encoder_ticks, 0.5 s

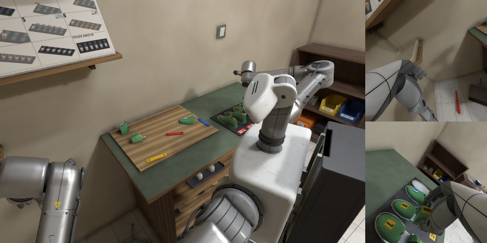R joints 96 129 -112 121 64 -90 116, 305 -745 129, 0 1 -100, -27 -96 -1, 33, tips 15 26 134, 26 75 135, 7 75 135, -11 47 60. L joints 28 79 9 129 78 -97 44, 520 428 250, 0 0 -100, -100 0 0, 104, tips 9 10 133, 25 -112 135, 7 -113 135, -11 -113 131. Torso joints 588. Base. Camera -2 511 761, 46 -69 -56, -84 -54 -3
3142,3512,774,3420,2773,1022,3372,33,15,26,134,26,75,135,7,75,135,-11,47,60,2365,2950,2145,3517,2937,943,2551,104,9,10,133,25,-112,135,7,-113,135,-11,-113,131,588,0,0,2048

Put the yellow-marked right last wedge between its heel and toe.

3115,3512,745,3365,2764,1064,3383,18,17,52,126,24,63,132,7,63,131,-11,46,60,2365,2951,2144,3517,2937,942,2551,104,9,10,133,25,-112,135,7,-113,135,-11,-113,131,588,0,0,2048
